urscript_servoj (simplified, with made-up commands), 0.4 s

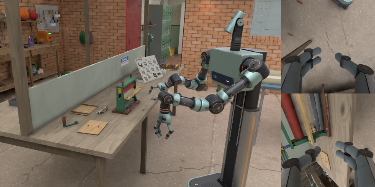R joints -17 32 135 -7 -79 -120, 461 -393 167, 66 -40 -63, -45 46 -77, 33, tips 0 -25 145, 12 24 146, -12 24 146. L joints 44 -10 62 -8 -106 -54, 622 152 110, 0 0 -100, -51 86 0, 30, tips 0 24 145, 12 -23 147, -12 -23 146. Torso joints 741. Base. Camera 1254 1353 800, -35 -88 -31, -93 36 3
right: servoj([-0.2912, 0.5651, 2.3520, -0.1185, -1.3848, -2.0955])
right: rq_move(189)
right: set_thumb([0.000, -0.025, 0.145])
right: set_index([0.012, 0.024, 0.146])
right: set_middle([-0.012, 0.024, 0.146])
left: servoj([0.7721, -0.1784, 1.0775, -0.1365, -1.8567, -0.9482])
left: rq_move(194)
left: set_thumb([0.000, 0.024, 0.145])
left: set_index([0.012, -0.023, 0.147])
left: set_middle([-0.012, -0.023, 0.146])
set_torso([0.741])
set_base([0.000, 0.000, 0.0000])

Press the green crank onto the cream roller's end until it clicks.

right: servoj([-0.2831, 0.5588, 2.3430, -0.1185, -1.3837, -2.1047])
right: set_index([0.012, 0.025, 0.146])
right: set_middle([-0.012, 0.025, 0.146])
left: servoj([0.7822, -0.1780, 1.0555, -0.1352, -1.8470, -0.9453])
left: rq_move(193)
set_base([0.000, 0.016, 0.0069])
